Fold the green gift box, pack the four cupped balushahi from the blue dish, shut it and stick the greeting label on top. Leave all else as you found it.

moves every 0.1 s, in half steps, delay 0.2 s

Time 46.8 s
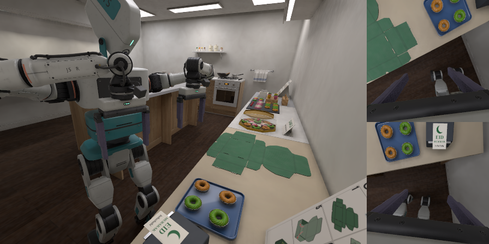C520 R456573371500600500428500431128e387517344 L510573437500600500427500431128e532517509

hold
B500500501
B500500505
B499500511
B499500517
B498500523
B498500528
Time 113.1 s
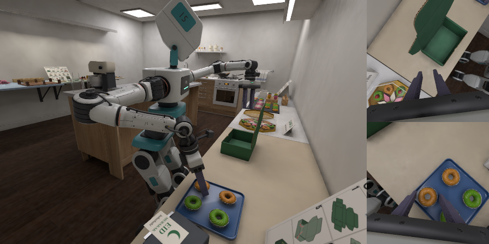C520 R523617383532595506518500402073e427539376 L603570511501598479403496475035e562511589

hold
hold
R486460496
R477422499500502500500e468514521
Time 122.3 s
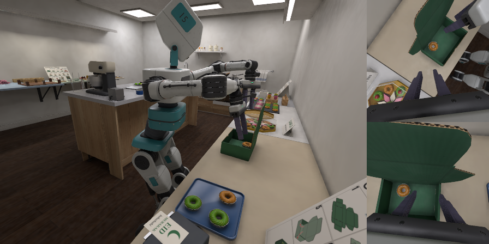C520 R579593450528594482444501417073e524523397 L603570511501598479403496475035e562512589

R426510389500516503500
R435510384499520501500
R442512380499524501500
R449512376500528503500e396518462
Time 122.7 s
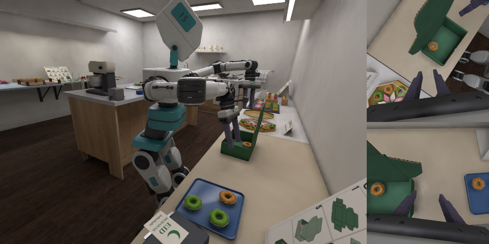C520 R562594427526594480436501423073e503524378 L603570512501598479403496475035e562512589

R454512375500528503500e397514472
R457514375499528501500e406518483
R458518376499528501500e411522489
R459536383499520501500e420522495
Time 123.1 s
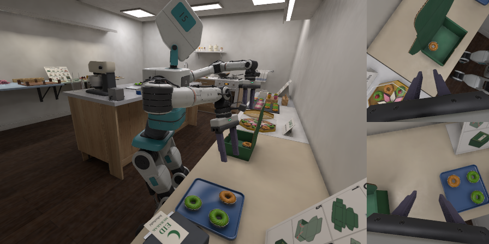C520 R551597400521595476423501436073e479528368 L603570511501598479403496475035e562511589

R464550398497512500500
R478536439
R493512480
R501500499
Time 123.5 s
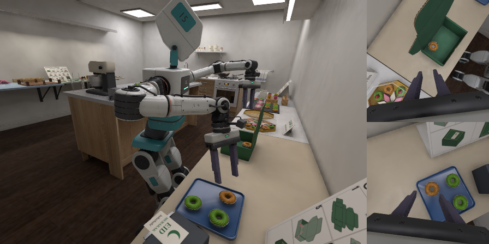C520 R542604375517595473414501449073e461533367 L603570511501598479403496475035e562511589

hold
hold
hold
R506526495
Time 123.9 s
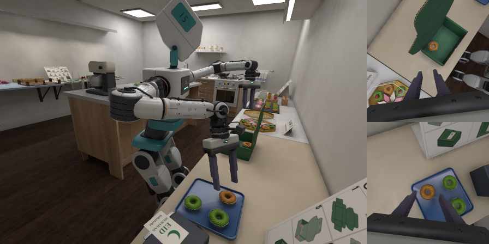C520 R542606372517594472414500449073e460534367 L603570512501598479403496475035e562512589

R511550488
R511556485
R508546488
R505526493500500500500
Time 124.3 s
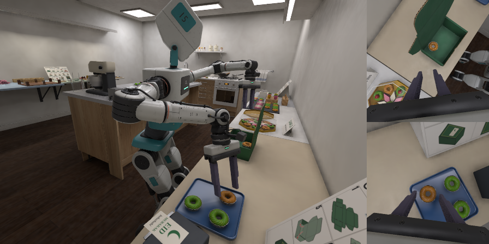C520 R543613371516595472414500449073e461534367 L603570511501598479403496475035e562511589

hold
R500502500
R500500500500500500486
hold
hold
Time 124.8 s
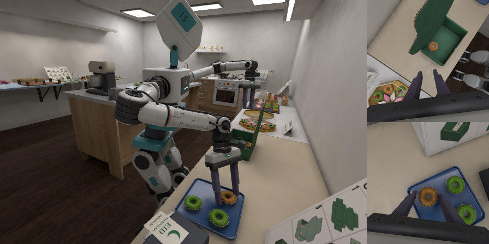C520 R544618370516595472414500449073e463535367 L603570512501598479403496475035e562511589

hold
hold
hold
hold
hold
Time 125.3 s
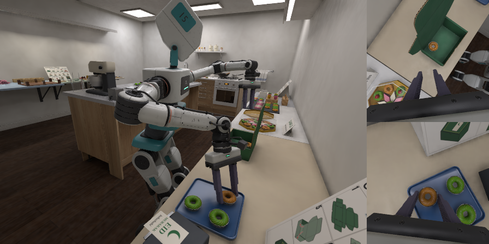C520 R544617370516595472414500450061e463535367 L603570512501598479403496475035e562511589

R492458512
R487418531
R494410556500494500500
R506428581500488500500
R520454606500482500500e556476503
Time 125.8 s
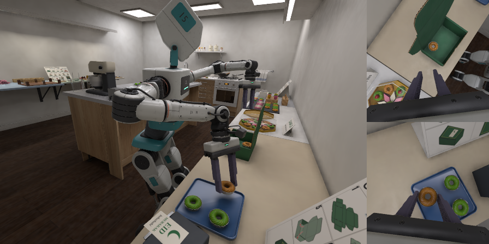C520 R542606374517594472414500449061e461534367 L603570512501598479403496475035e562511589

R531476620500478500500
R535484628500476503500
R535488631501474501500
R538488628501474499500
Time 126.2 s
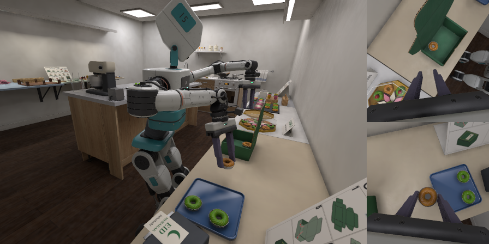C520 R547597398521594474422500437061e472530367 L603570512501598479403496475035e562512589

R539490627500476500500e615474544
R546492625501480501500e620476558
R552494623503484500500e613484568
R556498619503486500500e605488580
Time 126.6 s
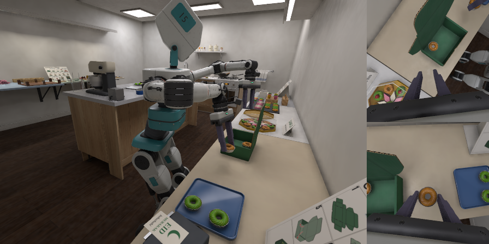C520 R555595425525594478435499424061e497525374 L603570511501598479403496475035e562512589

R562500616501488499500e598492590
R565500616501488499500e586498592
R565502616501490499500e577502600
R565502616501490499500e566504602
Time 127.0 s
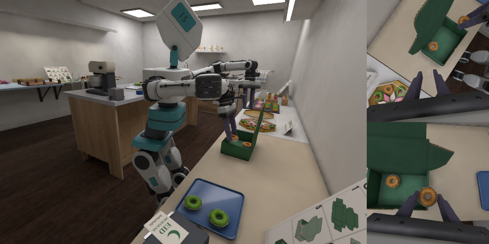C520 R567594452526595481442499418061e521522392 L603570512501598479403496475035e562512589

R564504612501490499500e553506600
R555520593501490499500
R541534569
R524526535
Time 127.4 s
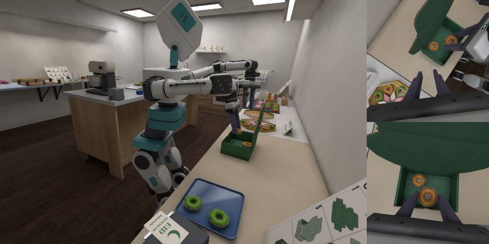C520 R581595476527595482448499414061e536522416 L603570512501598479403496475035e562511589

R511508509502498496500
hold
R500500497
R500506500
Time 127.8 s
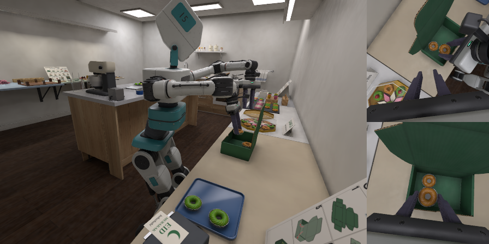C520 R585600483528594483450500413061e539526425 L603570512501598479403496475035e562511589

R501530499
R501556499
R501566499
R500564500e503528506
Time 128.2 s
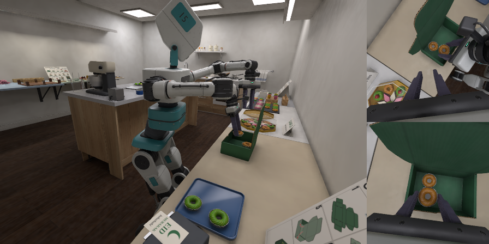C520 R585604483529594484450500413061e539527425 L603570512501598479403496475035e562511589

R500550500
R500534500500500500512
R500516500
hold
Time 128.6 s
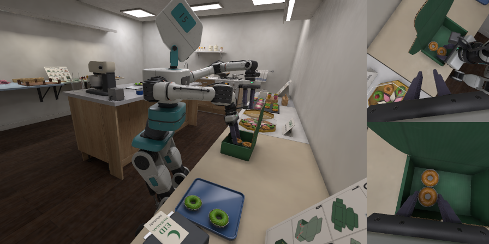C520 R585616483529594484450500413061e540534426 L603570512501598479403496475035e562512589

hold
hold
hold
R500446500
R499394499
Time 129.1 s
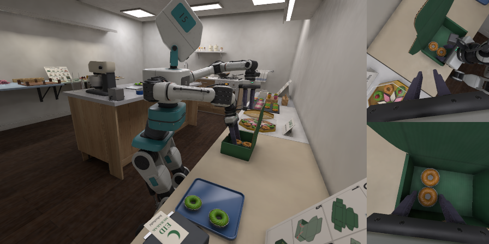C520 R585618483529594484450500413073e540535426 L603570512501598479403496475035e562512589

R491380484e488436475
R478400461e479440457
R460442429e466460423
R445482401
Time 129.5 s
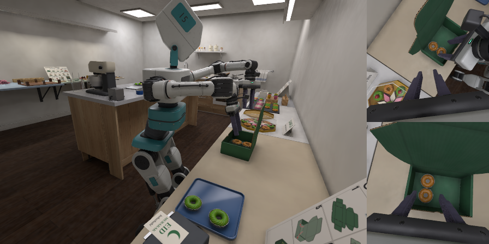C520 R583598481529594484450500413073e539526423 L603570512501598479403496475035e562512589

R440500389
R439504388
R436506388e419502401
R436506388e407502406
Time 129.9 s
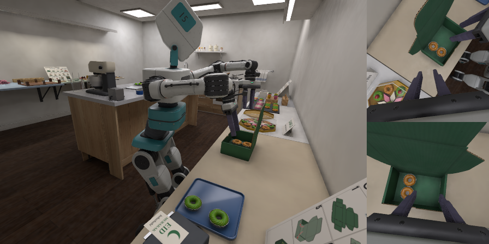C520 R572593460529594484451501413073e529521403 L603570511501598479403496475035e562512589

R436506388e394510410
R435506389e384516419
R429508392498500504500e372516430
R426508394500500506500
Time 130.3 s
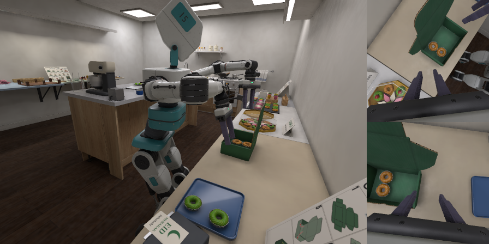C520 R559594436529594484451501413073e509523381 L603570512501598479403496475035e562511589

R423508397502502509500
R423508397505502512500
R421510398505500512500
R421510398505500506500 L500500500
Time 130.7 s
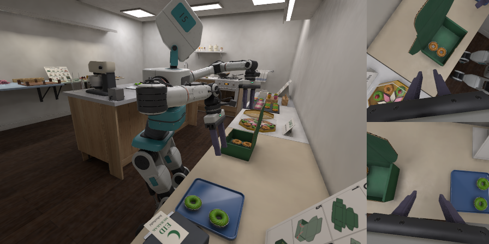C520 R543595413525596486450501413073e478528368 L603570511501598479403496475035e562512589

R420508400501500499500
R421508401497502494500
R423510400493502493500e367540559
R427514399489500494500e385540564
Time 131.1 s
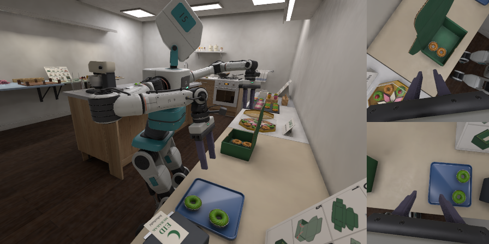C520 R526597391524597490451503413073e444536369 L603570511501598479403496475035e562512589

R438534402492500497500
R452550408494500500500
R475536442
R491514481
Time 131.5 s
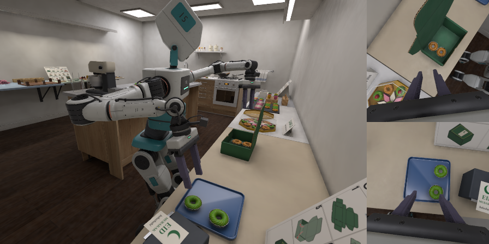C520 R512602369528595485451501413073e419543382 L603570512501598479403496475035e562512589

hold
hold
R506524495
R512550489e515504489
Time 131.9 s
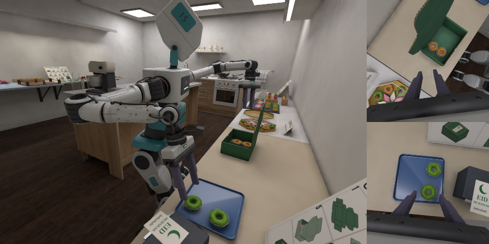C520 R510606364528595484451500413073e416543384 L603570512501598479403496475035e562511589

R515556489
R516546491
R507528496
hold
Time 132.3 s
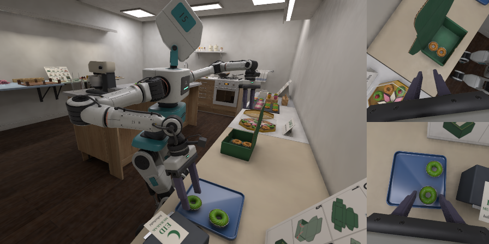C520 R512615362528595484451500413073e419543382 L603570511501598479403496475035e562512589

hold
R500498500500500500486
hold
hold
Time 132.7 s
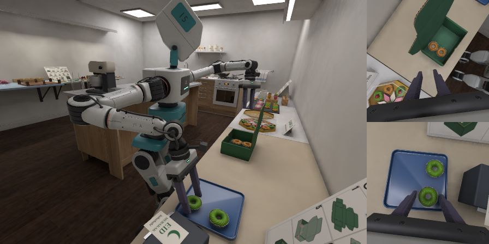C520 R513617362528595484451500413073e420543381 L603570511501598479403496475035e562512589

hold
hold
hold
R488456508
R481416520
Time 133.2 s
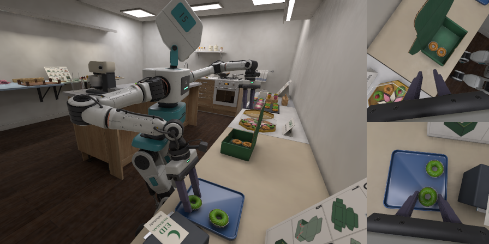C520 R513617362528595484451500413061e420543381 L603570511501598479403496475035e562512589

R498412548e490504507
R528430572e525500480
R558458591506500503500e569488451
R574480603510500508500e611470432
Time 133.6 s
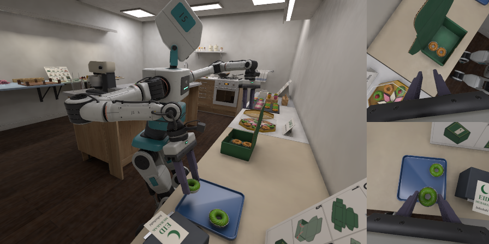C520 R512602369528594484451500413061e417543383 L603570512501598479403496475035e562512589

R581490607508500509500
R581492610505500509500
R582490609500500503500
R582490609496500498500e668456486
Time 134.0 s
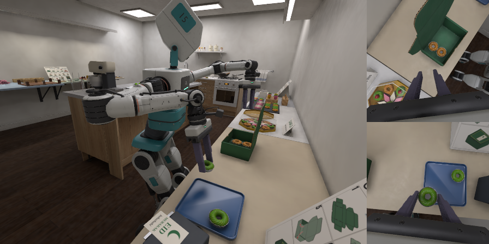C520 R527597392523596488450501413061e439538371 L603570511501598479403496475035e562512589

R582490609495500491500e663452507
R584490608495500488500
R587492605498498491500
R591494601500498494500
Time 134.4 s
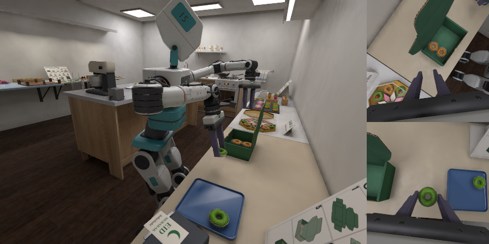C520 R545595415525595484450499413061e475528368 L603570511501598479403496475035e562511589

R599496594
R603500590e614488578
R606500587e601492584
R605504583e588498588
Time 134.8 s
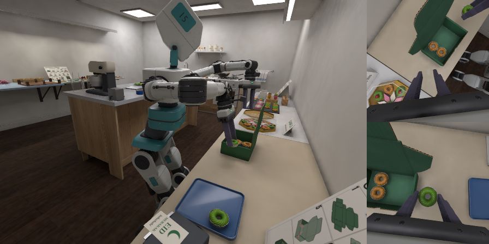C520 R565594437527595483450499413061e507523380 L603570511502598479403496475035e562511589

R589520568
R567534550
R538526525
hold
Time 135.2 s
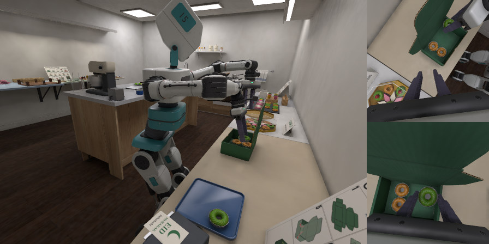C520 R584598454527595483450499413061e527523399 L603570512501598479403496475035e562512589

R503500497
hold
hold
hold
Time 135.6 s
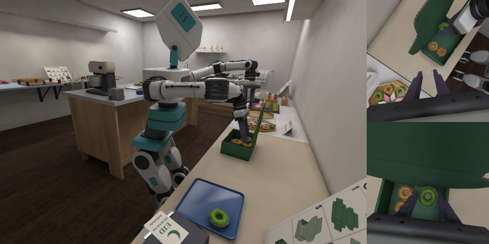C520 R587600456528595484450500413061e530525403 L603570511501598479403496475035e562512589

R501500499
R503500497
hold
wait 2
R500528500
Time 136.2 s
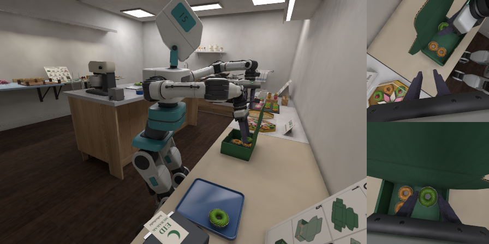C520 R588600455528594484451500413061e530526403 L603570511501598479403496475035e562512589

R499558499
R499570499
R500564500
R500548500
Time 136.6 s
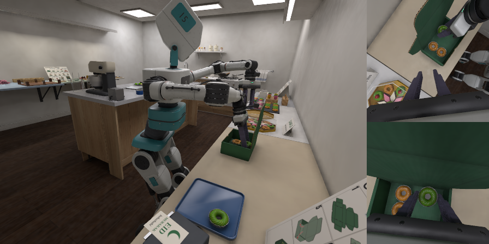C520 R588608455528595484450500413061e530529403 L603570511501598479403496475035e562512589

R500534500500500500512e503512503
R499516501
R500504503
hold
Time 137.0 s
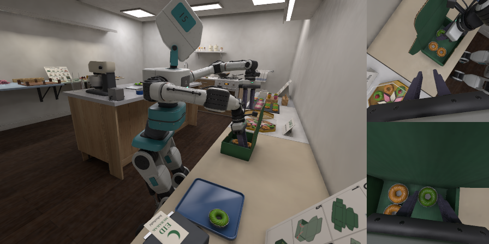C520 R588618455528595484450500413061e531535404 L603570511501598479403496475035e562511589

hold
hold
R500444497
R499392496
R482380484500504500500e479436476
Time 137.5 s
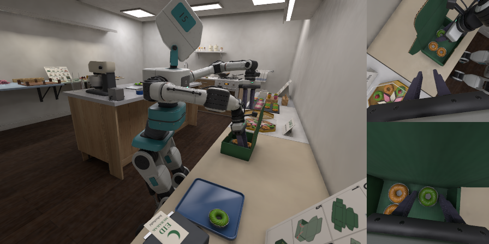C520 R588618456528595484451500413073e531535404 L603570511501598479403496475035e562511589

R462402464500510500500e466446463
R438444437500518500500e450466445
R416486417500524503500
R407504403500526503500
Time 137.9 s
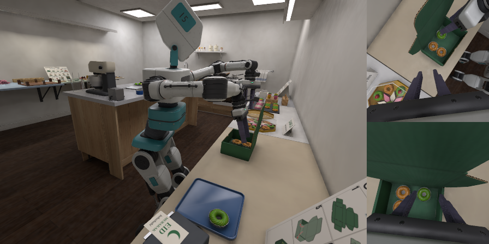C520 R584595452528594483448500415073e526523399 L603570512501598479403496475035e562512589

R410506398500526500500
R418508391499528501500e404510430
R426510386500530503500e398508441
R436510382500532503500
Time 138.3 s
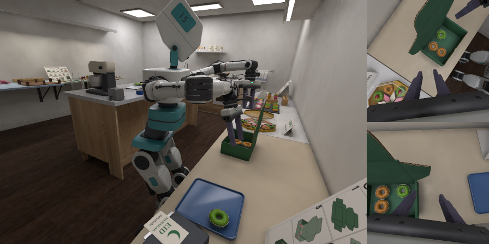C520 R566593432525594479433501425073e510523382 L603570511501598479403496475035e562512589

R444510378499534501500
R448510374499534501500
R451510374499534501500
R449508376499534501500
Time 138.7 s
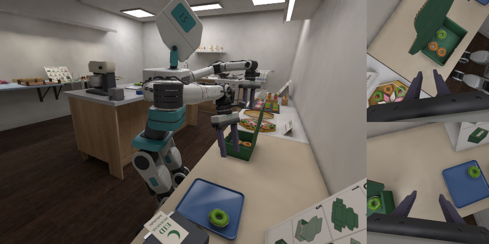C520 R552595406519595474418501443073e487526370 L603570511501598479403496475035e562512589

R451508377499534501500e415514493
R451510377499532501500e426512499
R452514379499530501500e435514502
R455534384499522501500e443516506
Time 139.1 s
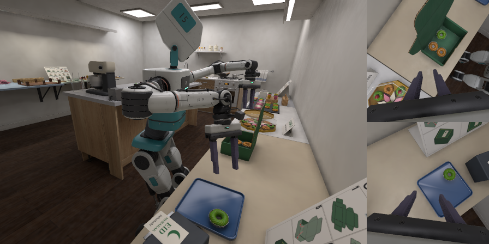C520 R541597379511595470406500466073e466531367 L603570511501598479403496475035e562512589

R460548399499512499500
R475536439
R493512480497502500500
hold
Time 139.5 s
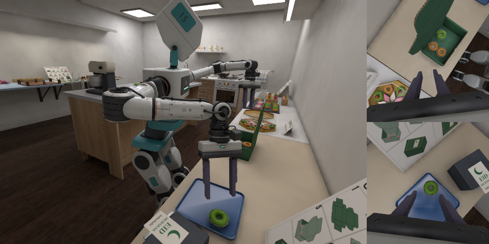C520 R532604354506595469402500481073e453534367 L603570511501598479403496475035e562512589

hold
hold
hold
hold
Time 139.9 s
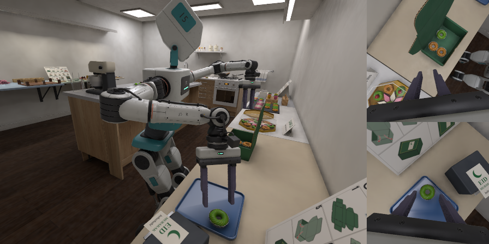C520 R531606351506594468402500482073e452535368 L603570512501598479403496475035e562512589

R500500503
hold
hold
hold
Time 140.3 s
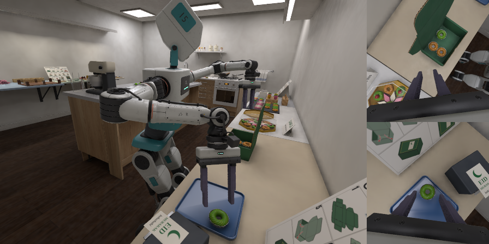C520 R531606352506594468402500482073e452535368 L603570511501598479403496475035e562512589

R502526493
R506550486
R506556483
R505546485
R500526492
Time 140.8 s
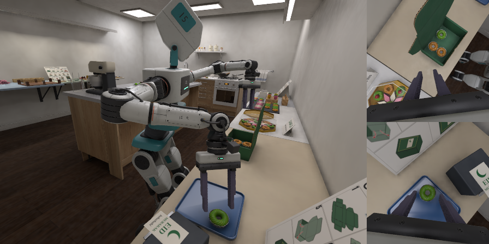C520 R531611350505594468402500482073e453535367 L603570511501598479403496475035e562512589

R500508497
hold
R500500500500500500486
hold
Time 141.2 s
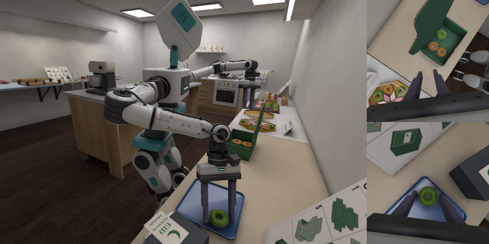C520 R532617348506594468402500482073e455535367 L603570511501598479403496475035e562512589

hold
hold
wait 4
R498458515
R498418534500498500500
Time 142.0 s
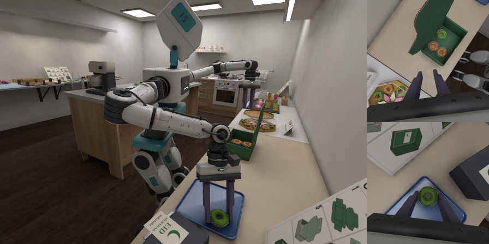C520 R532617348506594468402500482061e455535367 L603570511501598479403496475035e562512589

R504412558500492500500
R514428581500486500500
R529456603501480501500
R539480621501474501500
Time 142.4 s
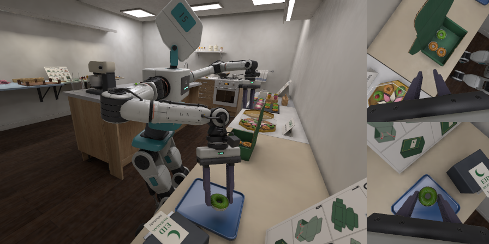C520 R532604355507594468402500480061e453535367 L603570512501598479403496475035e562512589

R543490625500470500500e572478499
R542490627500470500500
R542490627501470501500
R542492627501470501500
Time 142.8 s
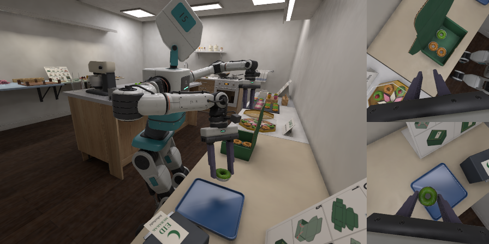C520 R539598380513594469407500462061e464532367 L603570511501598479403496475035e562511589

R543492625501470501500e609474525
R543492625503470500500e609470537
R546492625501470499500
R548494624501472499500
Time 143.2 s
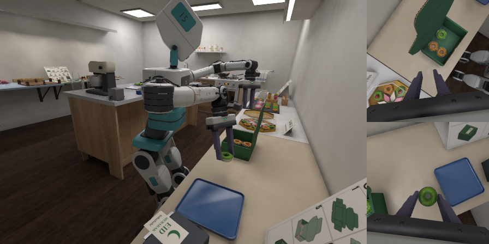C520 R548596407518594472418499442061e486526370 L603570511501598479403496475035e562511589

R552496623503472500500
R561498621503472500500
R562502619501472499500e591492582
R561506615501474499500e579494585
